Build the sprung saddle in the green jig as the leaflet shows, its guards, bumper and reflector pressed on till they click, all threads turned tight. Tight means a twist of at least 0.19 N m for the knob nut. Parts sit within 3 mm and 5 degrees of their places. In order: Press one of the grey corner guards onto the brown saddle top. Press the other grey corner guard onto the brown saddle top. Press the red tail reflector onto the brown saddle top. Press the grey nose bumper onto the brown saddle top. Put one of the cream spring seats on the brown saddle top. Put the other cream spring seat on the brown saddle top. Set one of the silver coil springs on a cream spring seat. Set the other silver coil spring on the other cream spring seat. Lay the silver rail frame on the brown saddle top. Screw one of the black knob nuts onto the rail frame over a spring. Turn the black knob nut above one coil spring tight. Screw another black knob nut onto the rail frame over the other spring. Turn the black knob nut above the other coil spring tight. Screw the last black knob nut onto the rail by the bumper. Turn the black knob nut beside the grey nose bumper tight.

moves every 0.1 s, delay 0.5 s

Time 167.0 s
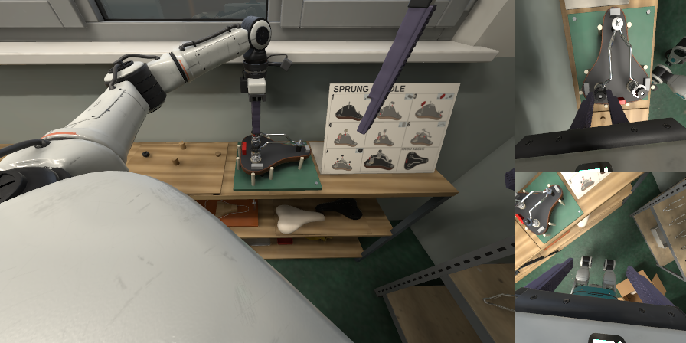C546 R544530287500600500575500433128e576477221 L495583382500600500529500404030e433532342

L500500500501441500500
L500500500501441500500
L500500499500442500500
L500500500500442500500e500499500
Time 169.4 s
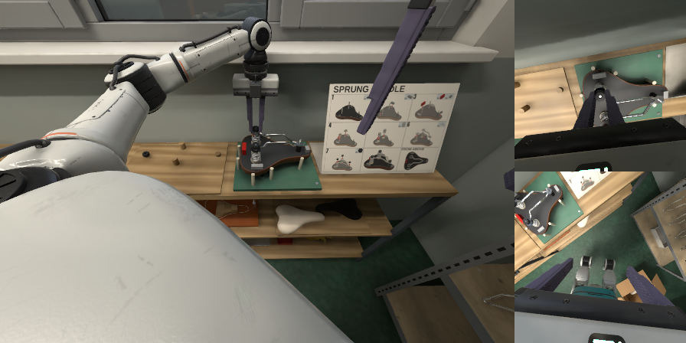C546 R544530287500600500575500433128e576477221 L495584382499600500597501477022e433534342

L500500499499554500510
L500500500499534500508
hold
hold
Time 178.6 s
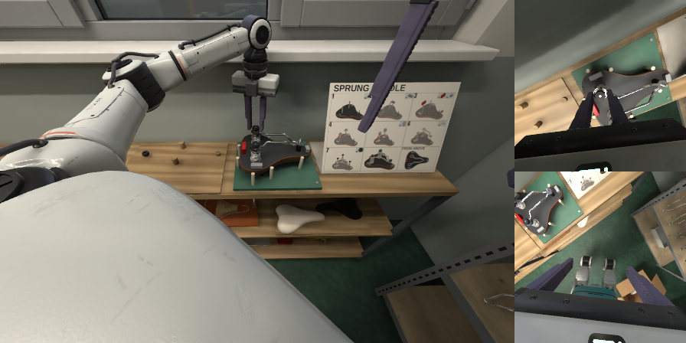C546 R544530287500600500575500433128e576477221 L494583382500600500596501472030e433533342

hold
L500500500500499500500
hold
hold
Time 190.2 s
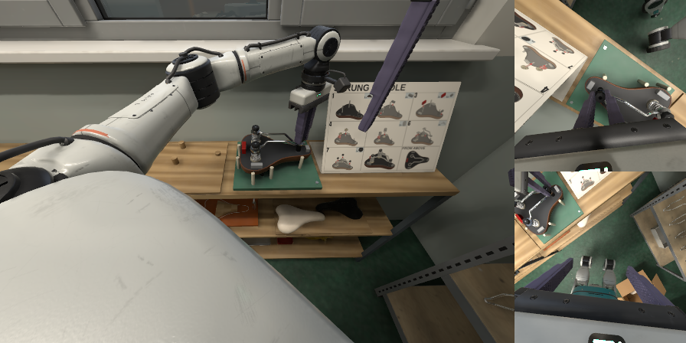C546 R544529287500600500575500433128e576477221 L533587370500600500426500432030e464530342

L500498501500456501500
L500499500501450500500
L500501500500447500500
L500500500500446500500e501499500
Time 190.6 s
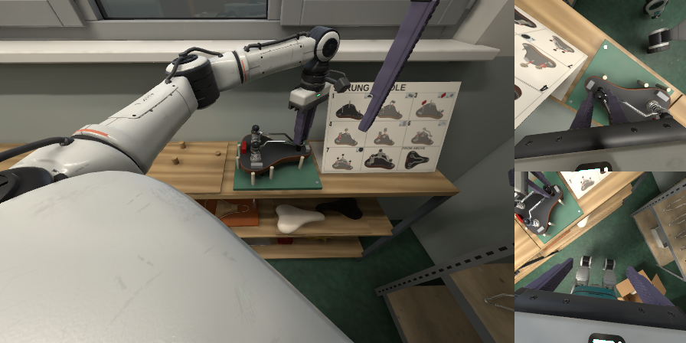C546 R544529287500600500575500433128e576477221 L533587370500600500435500424030e464531342

L500500500500447500500
L500499500500447500500
L500500500500446500500
L501500500500447500500e501498500
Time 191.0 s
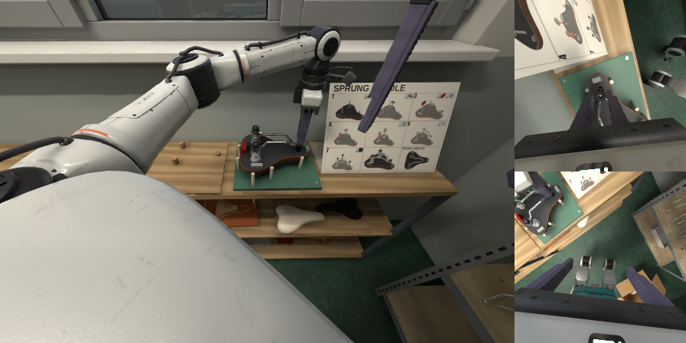C546 R544530287500600500575500433128e576477221 L533587371500600500503500400030e464530342

L500500500500447500500
L500500500500447500500
L500501500500447500500
L500500500501447500500e499498500
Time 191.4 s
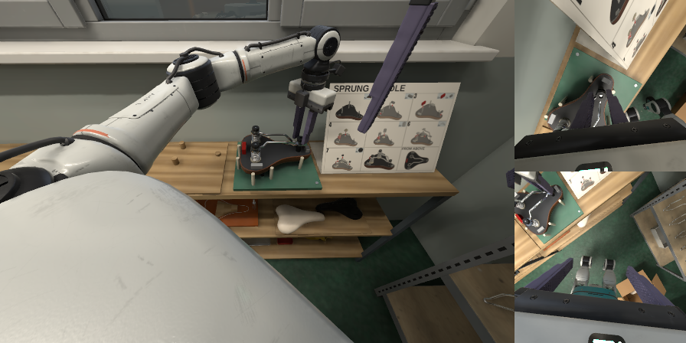C546 R544530287500600500575500433128e576477221 L533587371500600500576500435030e465531342

L500500499500447500500
L500499500500446500500
L500500500500446500500
L500500500500448500500e500500500
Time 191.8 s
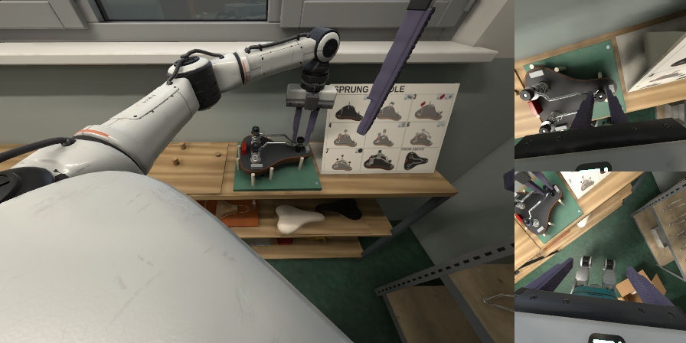C546 R544531287500600500575500433128e576477221 L533587371500600500599500511030e465532342

L500500500500452500500
L500500500501459500500
L500501500501476500500
L500500500500492500500
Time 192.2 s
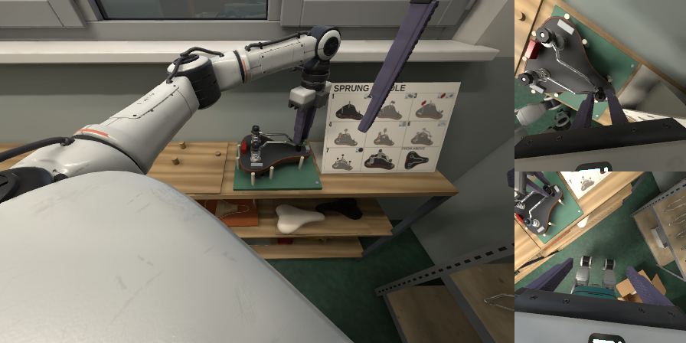C546 R544530287500600500575500433128e576477221 L533586371500600500559500580030e465531342

hold
hold
L500500500500500500470
hold
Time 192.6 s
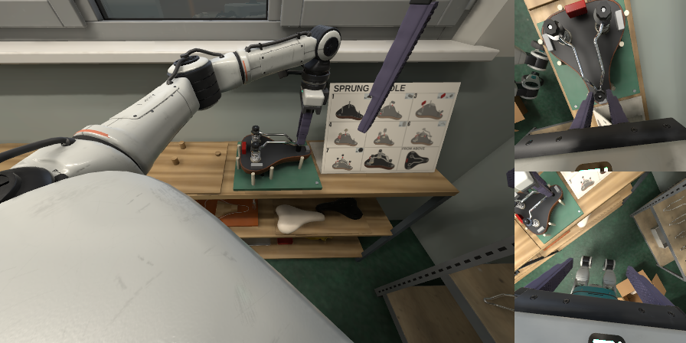C546 R544530287500600500575500433128e576477221 L533587371500600500505500600030e465531342

hold
hold
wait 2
L500500500500513500500e499496500
L500500500500537500500
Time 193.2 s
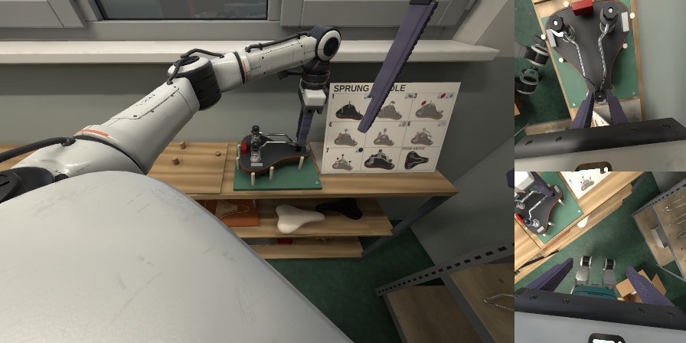C546 R544530287500600500575500433128e576477221 L533587371500600500504500600030e465531342

L500500500500552500500
L500500500499556500500
L500500500499556500500e498498499
L499500500500556500500
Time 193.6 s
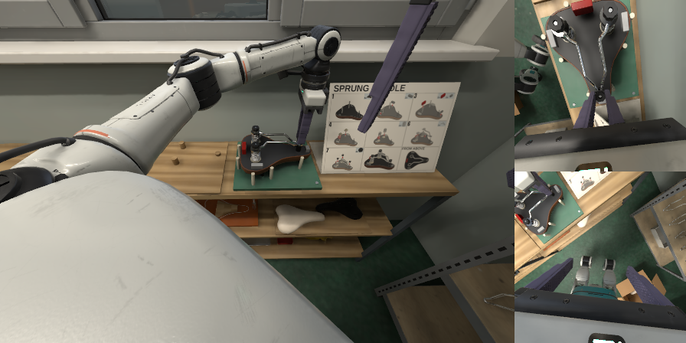C546 R544530287500600500575500434128e576477221 L533587371500600500507500600022e465530342

L499500499499557500500
L499500499499557500500
L499500500500556501500e502498500
L499500500500556501500
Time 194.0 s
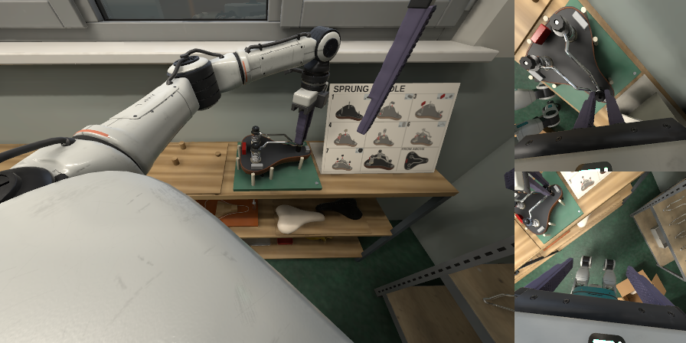C546 R544530287500600500575500433128e576478221 L533587371500600500575500566022e464530342

L499500500500557500500
L499500500500557501500
L499500500500556501500e502497500
L498500500500556501500
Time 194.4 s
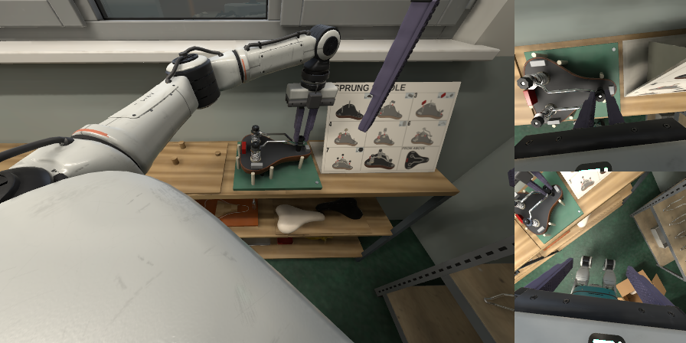C546 R544530287500600500575500434128e576477221 L533587371500600500597500475022e464530342

L498500500500557501500
L498500500500557501500
L498500500500556501500e499498499
L498500501500556501500
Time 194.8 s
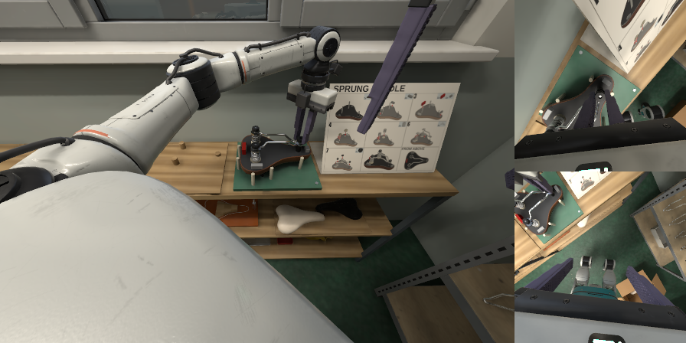C546 R544530287500600500575500433128e576477221 L533587370500600500552500415022e464531342

L498500501500543501510
L499500500500520500508
hold
L500500500
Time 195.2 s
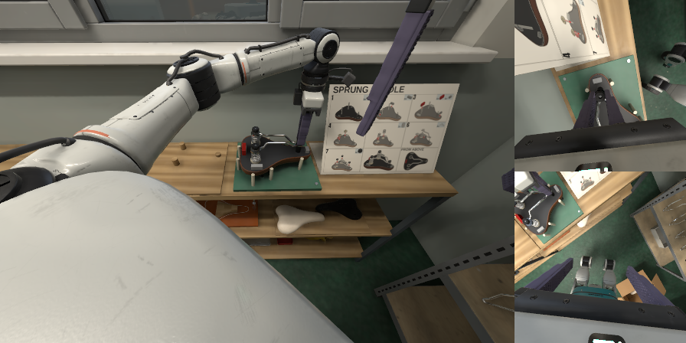C546 R544531287500600500575500433128e576478221 L533587370500600500468500405022e464531342

L500500500500487501500
L500500500500464501500
L500500500500449500500e499498500
L501500500501444500500
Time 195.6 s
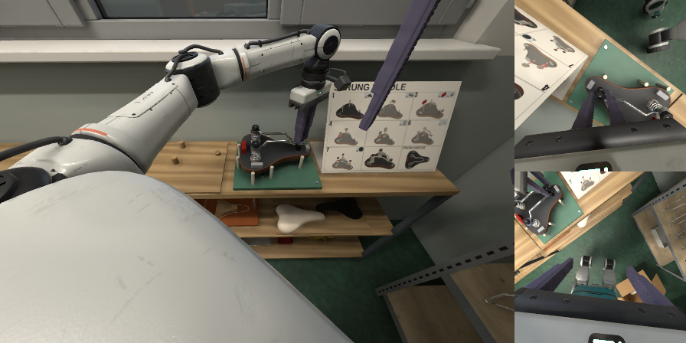C546 R544529287500600500575500433128e576477221 L533586371500600500426500432032e464530342

L500499500501443500500
L500500499500443500500
L500500500500444500500e501498500
L500500500500444500500
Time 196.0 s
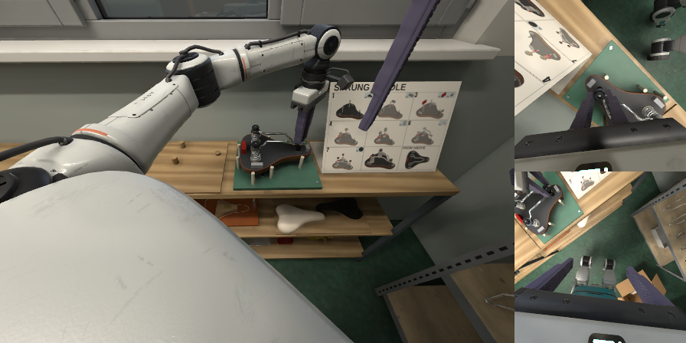C546 R544529287500600500575500434128e576477221 L533586371500600500455500411030e464529342

L500500500500443499500
L500500500500443500500
L500500500500444500500e501498500
L500500500500444500500
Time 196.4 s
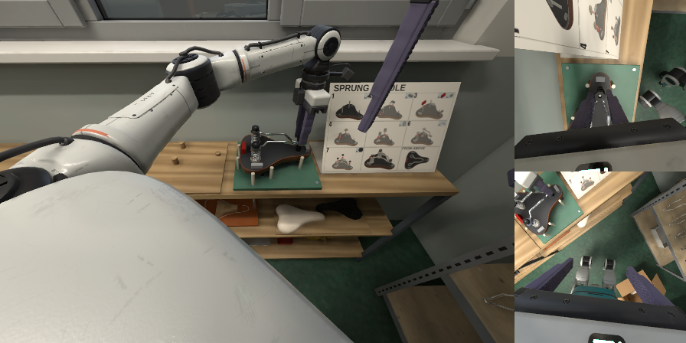C546 R544530287500600500575500433128e576477221 L533587371499600500549501413030e464530341

L500500500500443500500
L500500500500443500500
L500500500500444500500e500498500
L500500500500444500500
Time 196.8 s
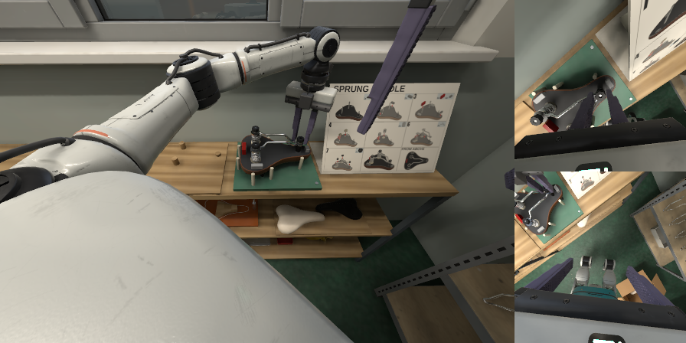C546 R544530287500600500575500433128e576477221 L533587370500600500596500472030e465531342

L500499500501444500500
L500500500501444500500
L500500500500456500500
L500500500500479500500e500497500
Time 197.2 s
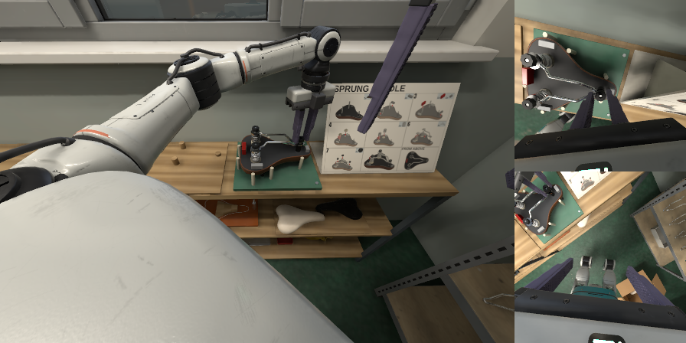C546 R544530287500600500575500433128e576477221 L533587371500600500583500555030e465530341

hold
hold
hold
L500500500500500499470
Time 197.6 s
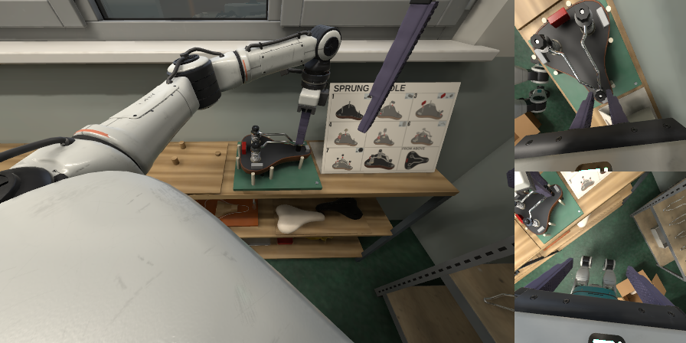C546 R544530287500600500575500433128e576477221 L533587371499600500514500599030e465531342

hold
hold
hold
hold
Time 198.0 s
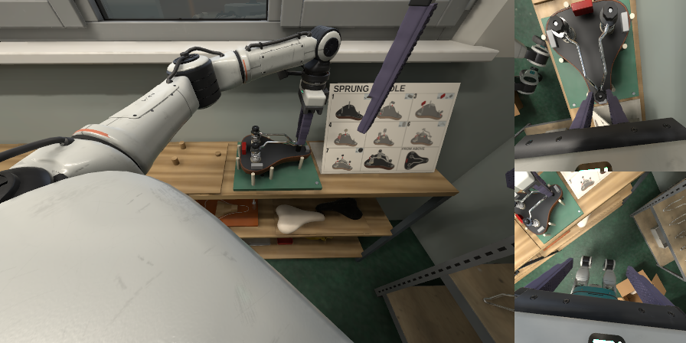C546 R544530287500600500575500433128e576477221 L533587371499600500504500600030e465530341

hold
L500500500500513501500
L500500500500537501500
L500500500500552500500
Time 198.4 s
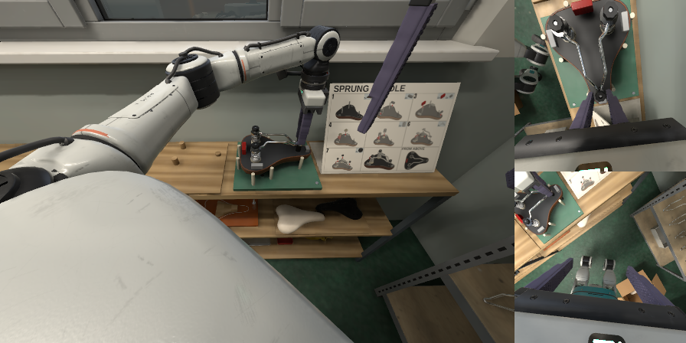C546 R544530287500600500575500433128e576477221 L533587371500600500504500600022e464530342

L500500500500556500500
L500500500500556500500e499498500
L500500500500556500500
L499500500500557500500
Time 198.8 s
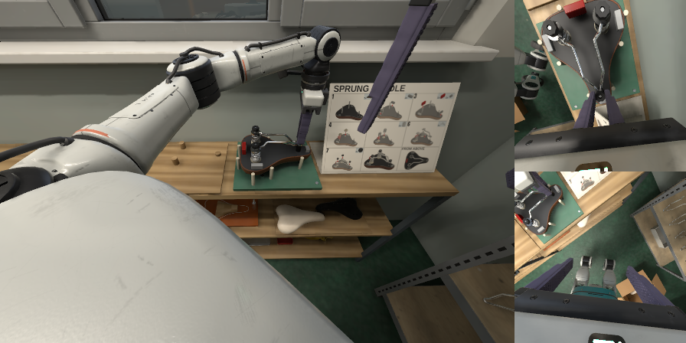C546 R544530287500600500575500433128e576477221 L533587371500600500530500595022e464531342

L499500500500557501500
L499500500500556501500e502497500
L499500500500556500500
L499500500500557501500
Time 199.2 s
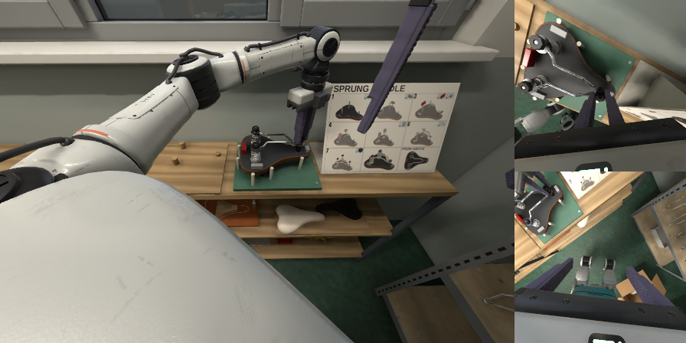C546 R544530287500600500575500434128e576477221 L533587371500600500592500539022e464531342

L499501500500557501500
L499500500500556501500e499498499
L498500500500556501500
L498500500500557501500
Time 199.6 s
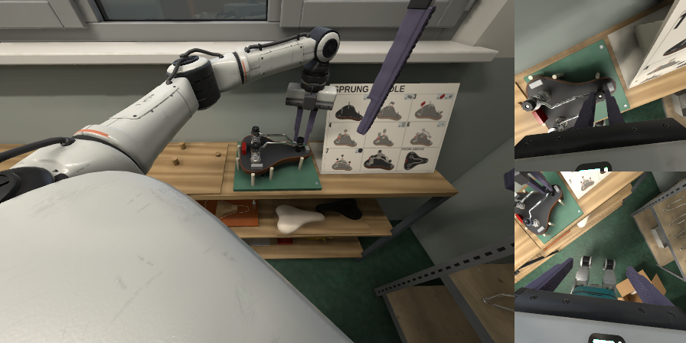C546 R544531287500600500575500434128e576477221 L533587371501600500589500455022e464531342

L498500500500557501500
L499500500500556501500e499498499
L499500500500556500500
L499500500500544500510
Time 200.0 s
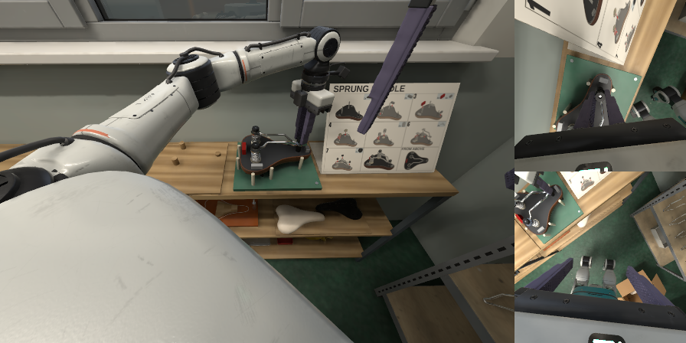C546 R544530287500600500575500433128e576477221 L533587371500600500522500403022e464530342

L499500500500521501508
hold
L499500500
hold
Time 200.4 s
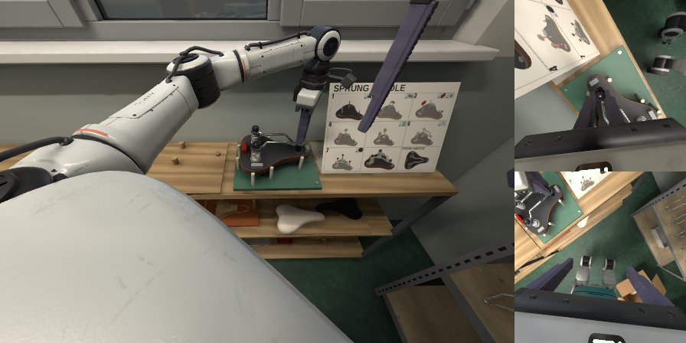C546 R544530287500600500575500433128e576477221 L533587371500600500440500420022e464530342

hold
L500500500500487500500
L500500500500464500500e499498500
L500500500501448500500
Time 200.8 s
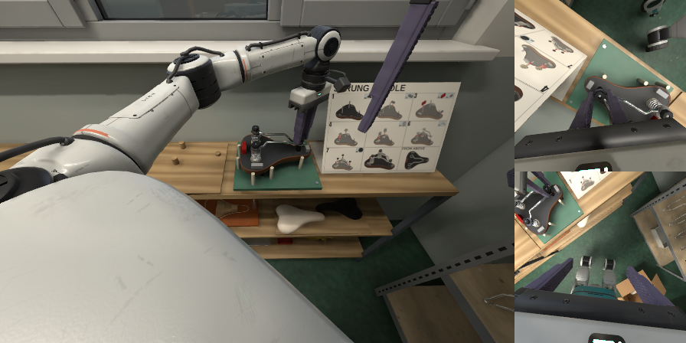C546 R544530287500600500575500433128e576477221 L533587371499600500426499433030e465530341

L500500500501444500500
L500500500500443500500
L500500500500443500500e501498500
L500500500500444500500
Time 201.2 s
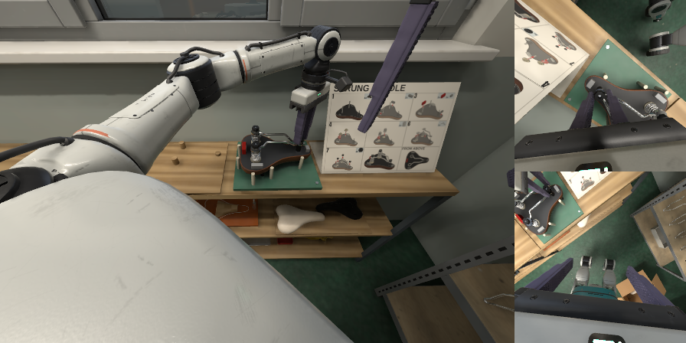C546 R544530287500600500575500434128e576477221 L533587371500600500455500411030e465531341

L500500500500444500500
L500500500500443500500
L500500500500443500500e500498500
L500500500500444500500
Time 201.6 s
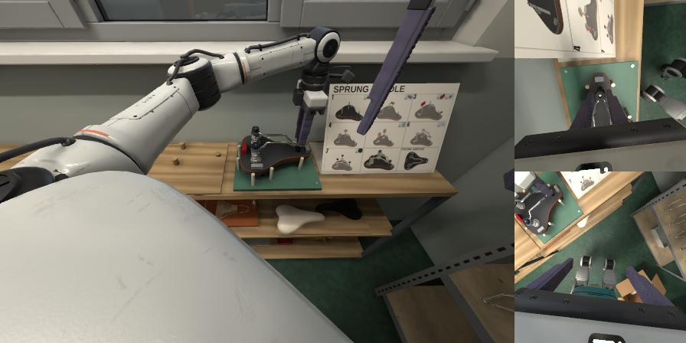C546 R544530287500600500575500433128e576477221 L533587371500600500540500408030e465531342

L500500500501444500500
L500500500500443500500
L500500500500443500500e500499500
L500500500500444500500
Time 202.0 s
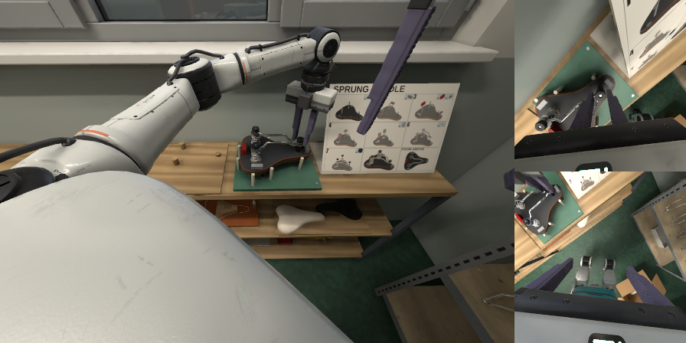C546 R544530287500600500575500433128e576477221 L533587371500600500596500472030e465531342

L500500500501444500500
L500500500501444500500e500499500
L500499500500444499500
L500499500500456499500
